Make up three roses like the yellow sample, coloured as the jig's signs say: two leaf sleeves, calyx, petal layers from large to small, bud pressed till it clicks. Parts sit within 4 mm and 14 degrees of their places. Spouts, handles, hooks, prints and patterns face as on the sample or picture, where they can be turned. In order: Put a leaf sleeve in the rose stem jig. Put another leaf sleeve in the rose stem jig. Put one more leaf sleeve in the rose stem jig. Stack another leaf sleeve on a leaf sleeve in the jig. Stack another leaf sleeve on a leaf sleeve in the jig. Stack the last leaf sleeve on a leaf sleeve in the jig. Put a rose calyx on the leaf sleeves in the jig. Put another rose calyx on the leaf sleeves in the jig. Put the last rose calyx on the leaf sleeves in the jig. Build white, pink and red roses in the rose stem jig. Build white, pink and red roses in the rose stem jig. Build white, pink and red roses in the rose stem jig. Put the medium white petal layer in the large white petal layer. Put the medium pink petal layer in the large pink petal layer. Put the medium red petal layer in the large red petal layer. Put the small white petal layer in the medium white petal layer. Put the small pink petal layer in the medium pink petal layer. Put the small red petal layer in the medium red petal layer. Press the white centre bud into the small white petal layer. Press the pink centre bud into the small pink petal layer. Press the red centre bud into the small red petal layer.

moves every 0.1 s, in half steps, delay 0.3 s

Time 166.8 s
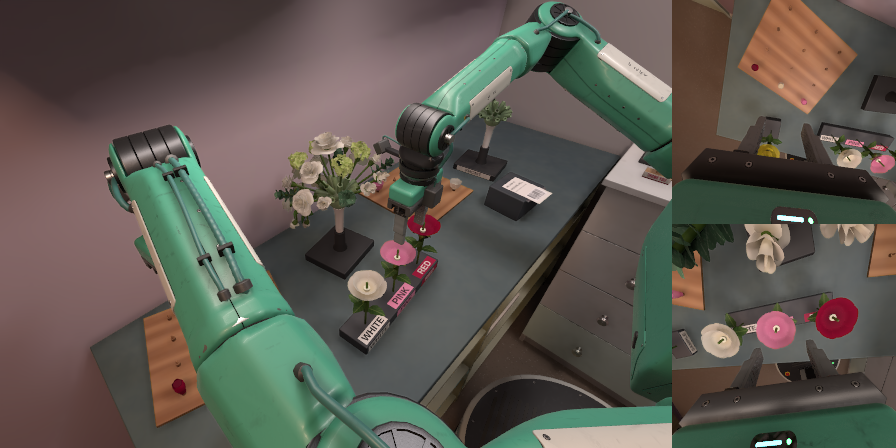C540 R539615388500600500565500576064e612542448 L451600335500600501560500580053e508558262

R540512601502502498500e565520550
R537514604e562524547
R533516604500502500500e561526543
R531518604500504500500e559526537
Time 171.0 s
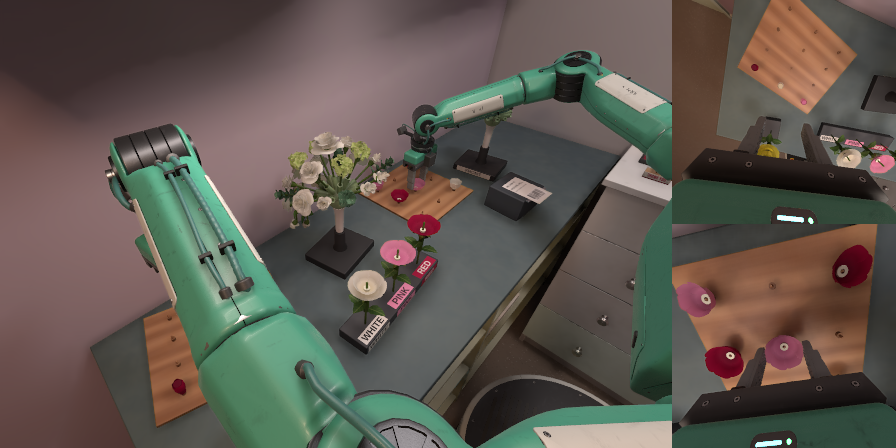C540 R563660489500600500572500570053e650573478 L451600335500600500560500580053e508558262

R500432488
R498418474500498500500e501460494
R494412452
R493416430500498500500
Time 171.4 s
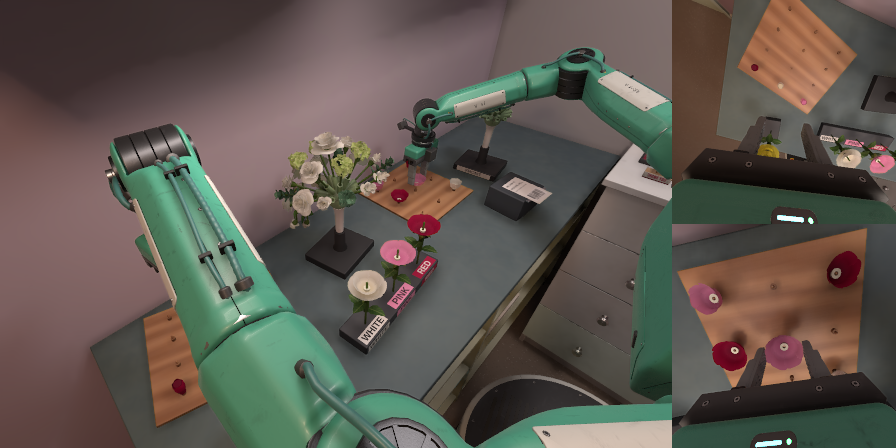C540 R563652488500600500572500570053e652570478 L451600335500600500560500580053e508558262

R491426416500496500500
R492434408
R491444402498498498500
R492452398498498498500e473466484
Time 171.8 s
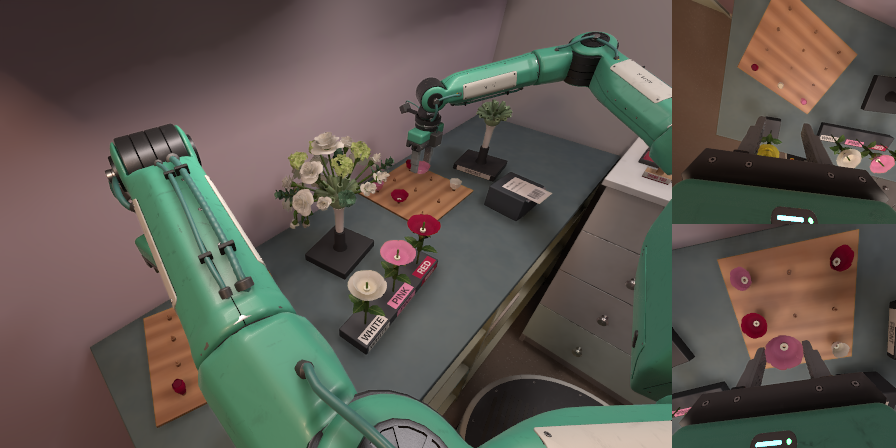C540 R561634475500600501570500571053e653561477 L451600335500600500560500580053e508558262

R490456396498496500500e469464481
R489460394500496500500
R487466395500496500500
R483468393
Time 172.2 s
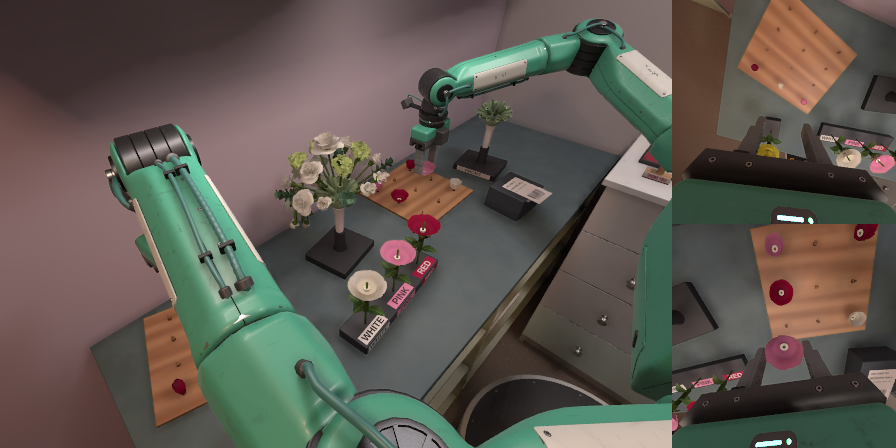C540 R559624453500600500569500573053e648553473 L451600335500600500560500580053e508558262

R481472394498498500500e444472468
R479476392498496500500e439472463
R475480393e433476460
R469484394500498500500e428482457
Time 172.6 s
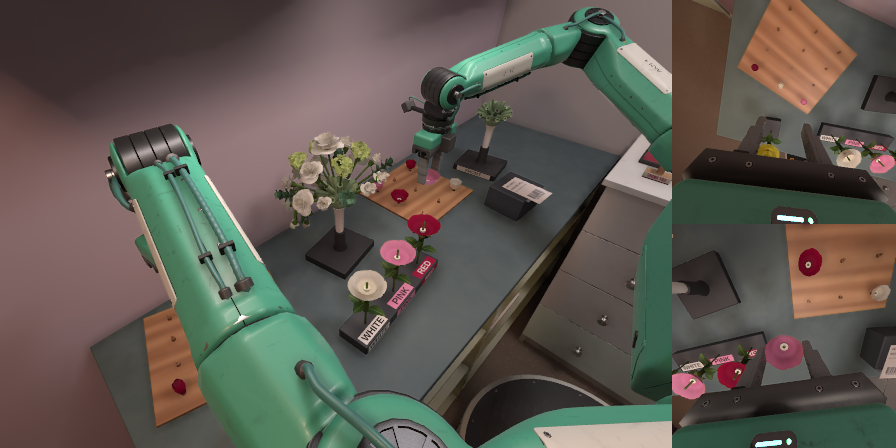C540 R555617430500600500567500574053e639547468 L451600335500600500560500580053e508558262

R463488396500496500500e423486449
R460492399e422490445
R452498402498496500500e420496440
R447506407
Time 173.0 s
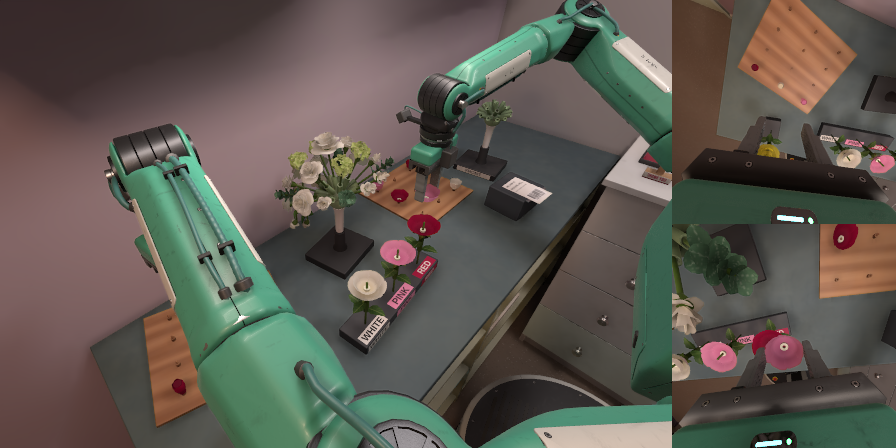C540 R548613408501600500565499576053e624542458 L451600335500600500560500580053e508558262

R445516420500498502500
R447524435500498502500
R465528459
R483526480
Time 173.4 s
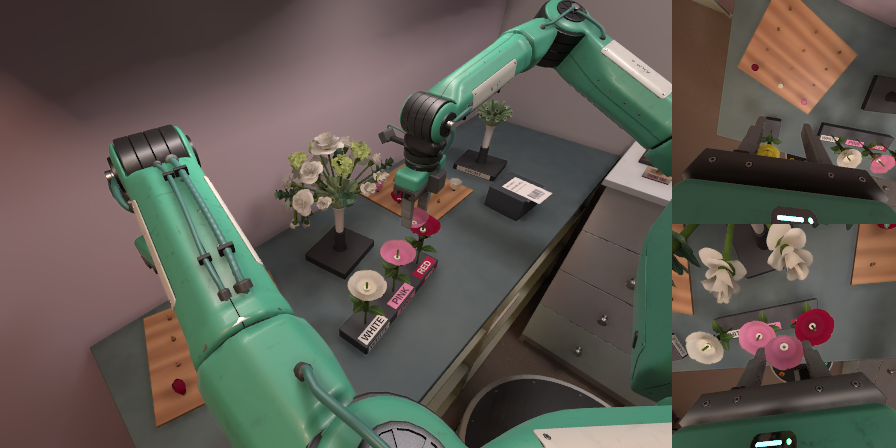C540 R536615388501600500564499577053e608542445 L451600335500600501560500580053e508558262

R495514495
hold
R502498502
hold
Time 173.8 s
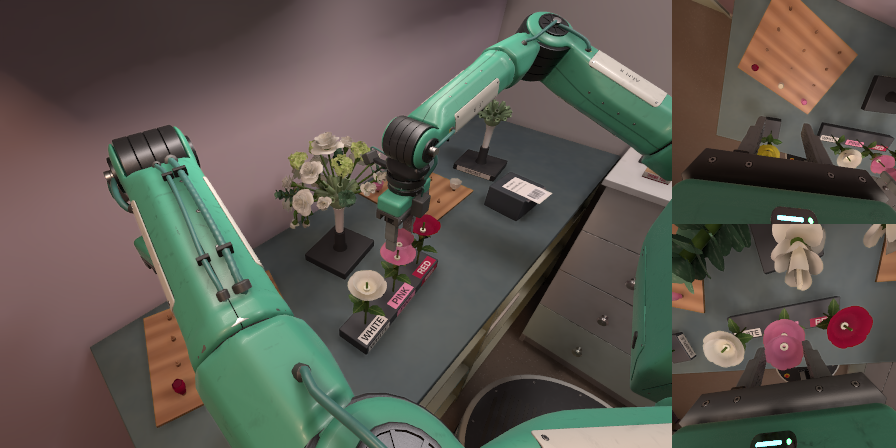C540 R531620382501600500563500577053e601546440 L451600335500600500560500580053e508558262

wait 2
R505498503
hold
R505498503
hold
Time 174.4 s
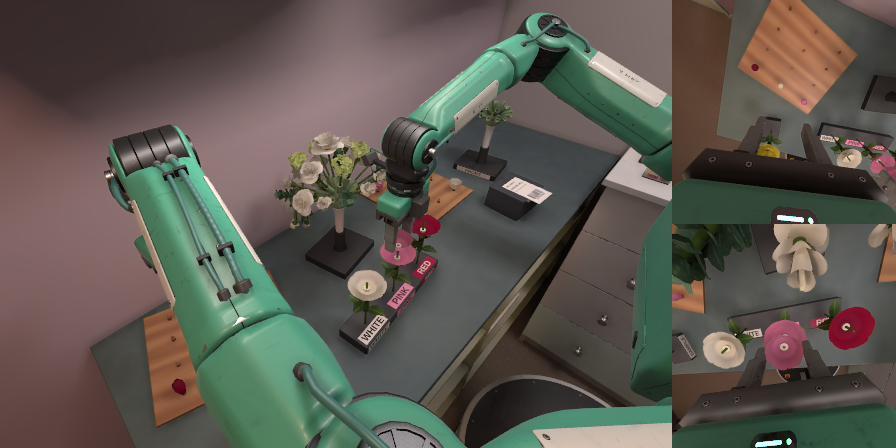C540 R531620382500600500563500577053e601546440 L451600335500600501560500580053e508558262

hold
hold
R502500500
R502506498
